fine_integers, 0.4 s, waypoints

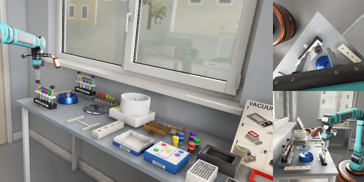R 669 250 172, 1 1 -100, 74 67 1, 50. Camera -383 -913 533, 89 38 -26, 41 -90 10
66882,25035,17219,12770,28669,154,5045

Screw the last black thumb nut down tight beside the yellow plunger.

66819,24998,24692,12761,28680,142,5045
